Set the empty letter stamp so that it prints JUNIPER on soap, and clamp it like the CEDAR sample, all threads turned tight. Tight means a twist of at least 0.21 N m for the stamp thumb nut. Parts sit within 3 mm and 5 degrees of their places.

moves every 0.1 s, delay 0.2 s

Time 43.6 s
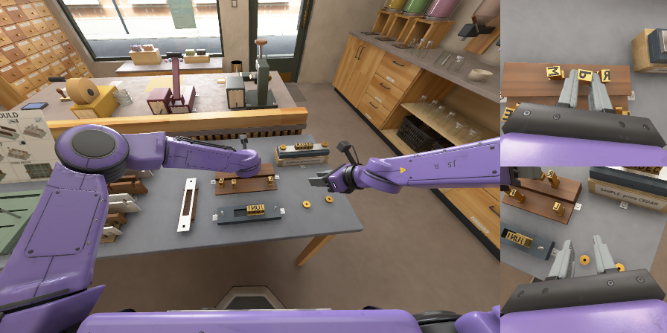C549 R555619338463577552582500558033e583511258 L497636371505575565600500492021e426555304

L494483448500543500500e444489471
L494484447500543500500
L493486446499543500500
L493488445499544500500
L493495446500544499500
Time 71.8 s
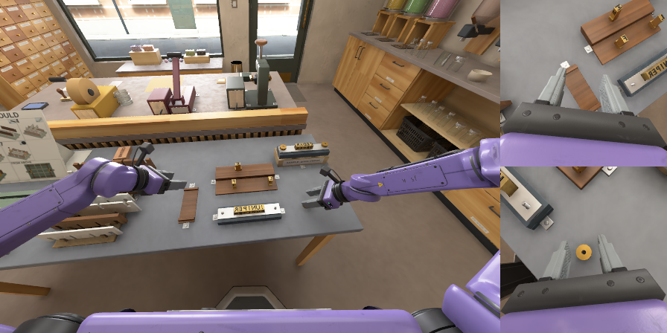C549 R553646334449581530550500586046e598530277 L436619337537577553582500443056e364577242

hold
R499506498500494500500
R498513496500489500500
R498520496500489500500
R499522498
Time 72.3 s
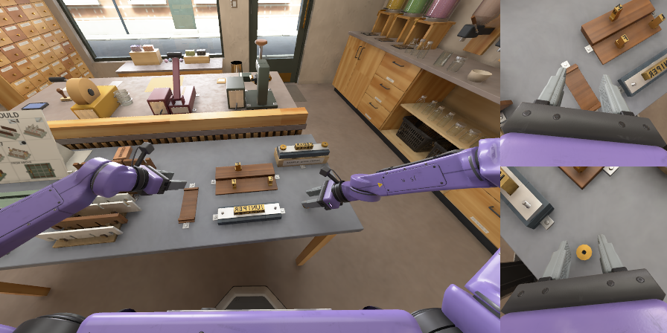C549 R553647334448581528548500588046e598530277 L435619338537577553582500443056e364577242

R500516499
hold
hold
hold
hold
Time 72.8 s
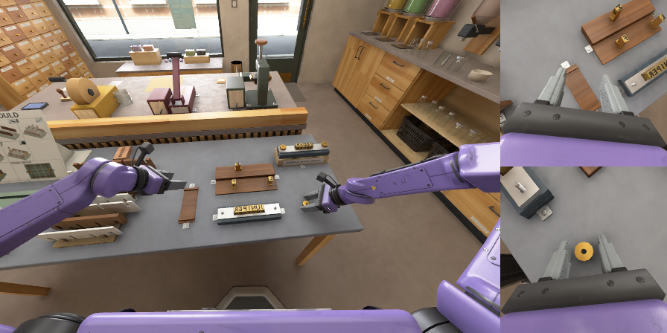C549 R553653333446581524541500591046e599536281 L435619337536577553582500443056e364577242

R500500500500500500460
R500500500500500500460
R500500500500500500465
hold
hold
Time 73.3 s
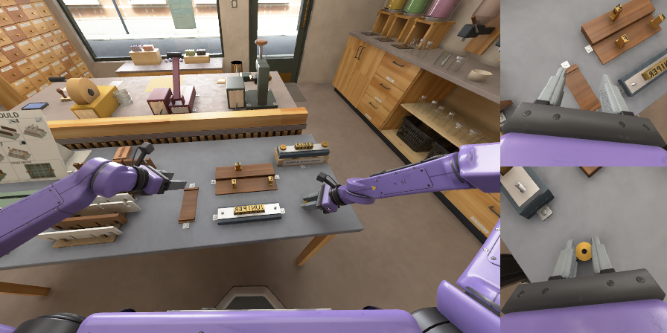C549 R553653333446581524541500591027e599536282 L435619338536577553582500443056e364577242

hold
R495485499500499500500
R487471498500498500500
R469466495500496500500
R453472492500493500500
R440481490500491500500
R435485490500490500500
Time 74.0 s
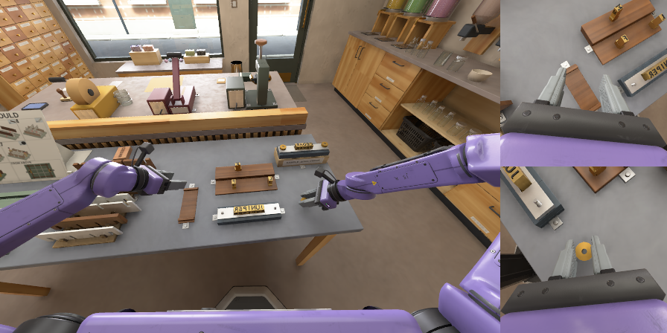C549 R547645332446581522538500592027e595530279 L435619338536577553582500443056e364577242

R434487490500490500500
R434487489500490500500
R433486488500490501500
R433486488500490501500
R433486489500490501500
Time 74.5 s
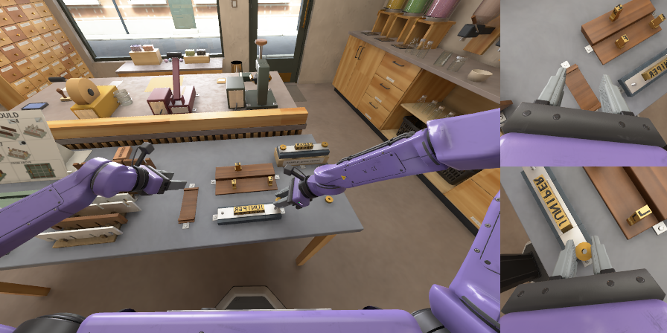C549 R520639328444581515525500597027e581525283 L435619337536577553582500443056e364577242

R433486490500491500500
R433486490500491500500
R433487490500490501500
R434492489500490501500
R438499490500491501500
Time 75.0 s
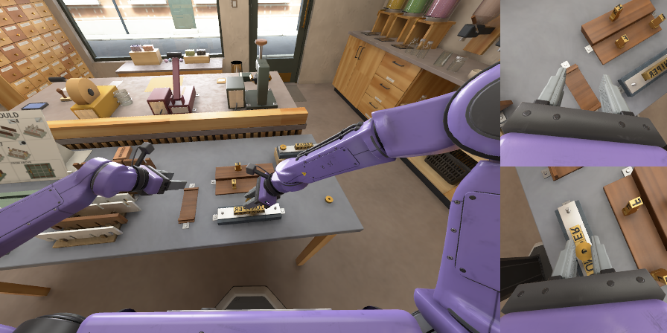C549 R492634324442582507511500599027e563522284 L435619337536577553582500443056e364577242

R451516492500493501500
R466529495500495501500
R483527498
R494516500
hold
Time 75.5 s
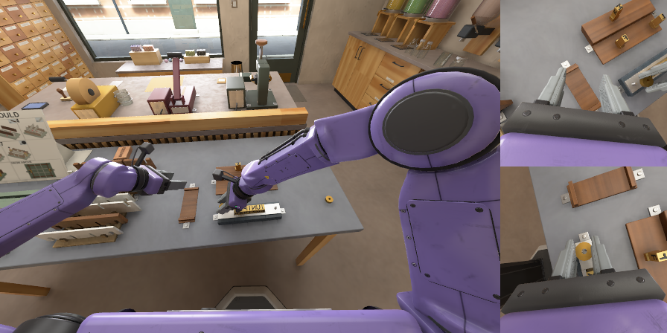C549 R471638320442581500500501600027e546527288 L436619338536577553582500443056e364577242

hold
hold
hold
R501503500
R501505499
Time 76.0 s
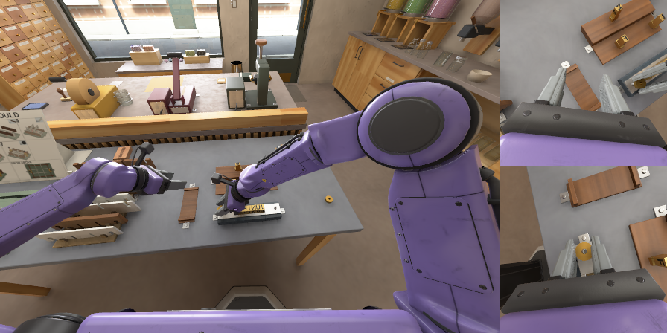C549 R470641320441581500500500600027e545530291 L436619338537577553582500443056e364577242

R501506499501504500500
R500506500501508499500
R500505501500513499500
R500505501500515500500
R501505501500516500500
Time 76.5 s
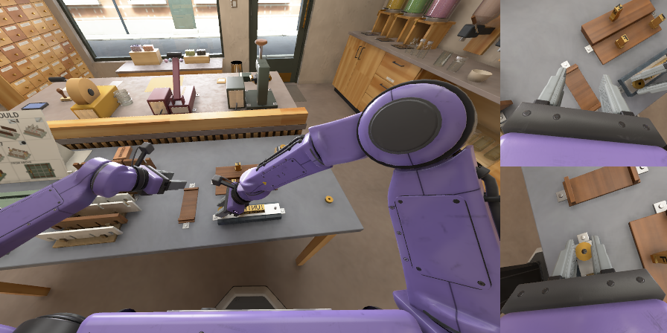C549 R470643320442581503505499600027e546531292 L435619337537577553582500443056e364577242

R501505501500515500500
R501504500500511500500
hold
hold
hold
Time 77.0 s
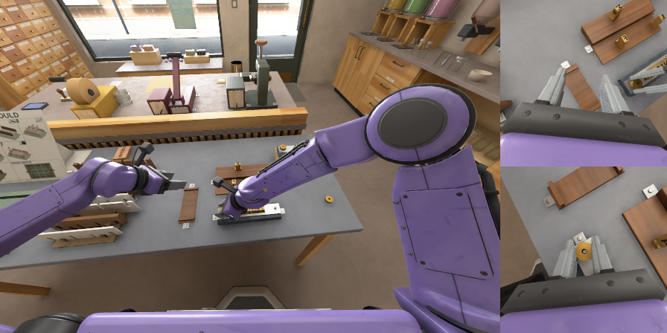C549 R470644321443581515525500597027e551534295 L435619338537577553582500443056e364577242

hold
R501503499500499500515
hold
hold
R500500501500500500500
hold
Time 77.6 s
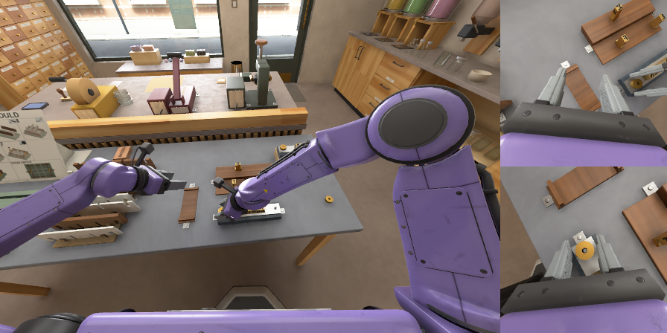C549 R471645320444581515526500597042e553535296 L436619338537577553582500443056e364577242

hold
hold
R509484501500496499500 L509506497495487503486e503470518
R521471502499492497504 L517512493490473505500e512440539
R538472504499487494500 L526516489486463506500
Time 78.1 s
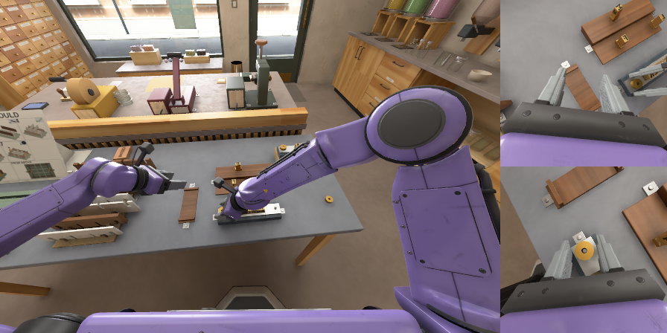C549 R471645321444581515526500597042e552535296 L436619338537577553582500443056e364577242

R553485506499483491500 L529517486485459505500
R562498508499480490500 L530517486484458503500
R565504510499478489500 L531519486483458501500
R565506509499478489500e500497496 L532519485483458499500
R565506509500478489500 L532518483483458497500
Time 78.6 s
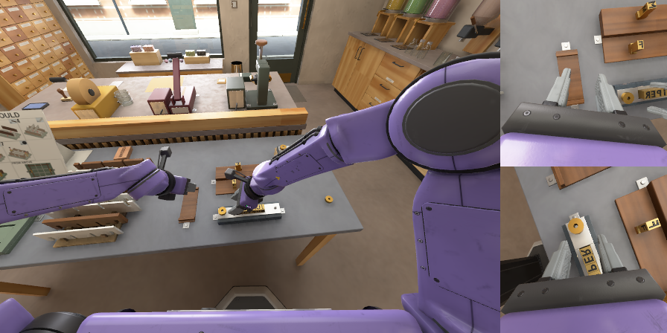C549 R485637323449586505508499600046e547522284 L444625334506588548599500487042e374551264

R565506508501478489500 L533517482484458495500
R566506509502478489500 L534517483484458492500
R566506509503478489500 L535517484485458490500
R566506511504478489500 L535517484486458489500
R566506511504477489500 L535517485488459488500
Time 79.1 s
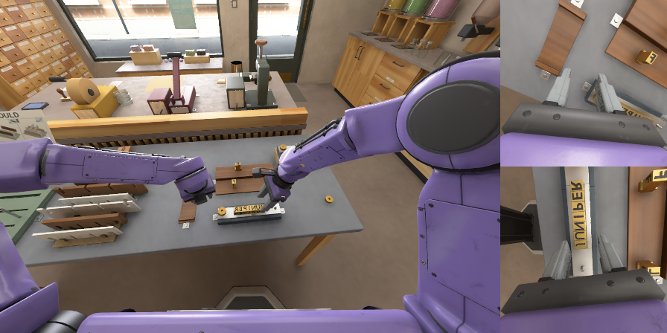C549 R512639326463592491476499597046e549522283 L457633327488597523589500546042e393544285

R566506511505477489500 L534516485489461487500
R566506511505477490500 L525511490493472490500
R565506511506478490500
R565506511506478491500
R565506512507478491500
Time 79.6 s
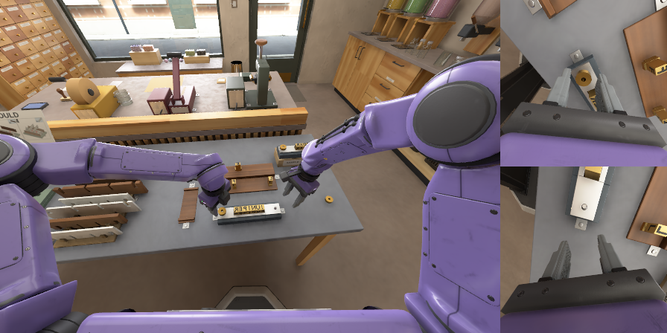C549 R539641330480597488447499585046e554522285 L471640321498600501550500586042e399553294

R565506512507478492500
R564507513508478492500
R560511512508479493500
R553515511507481494500
R537513507505487496500
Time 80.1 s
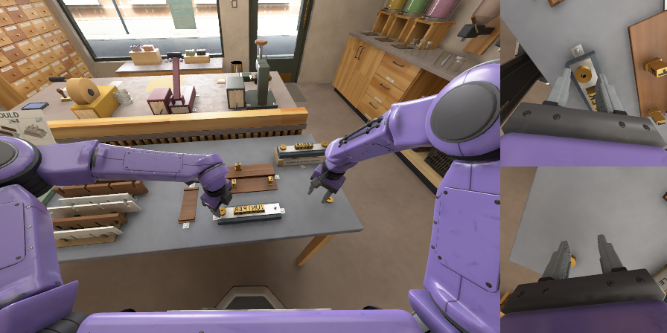C549 R566644335494600494423500564046e562524286 L472640320500600500547500588042e399554294

hold
hold
hold
hold
hold
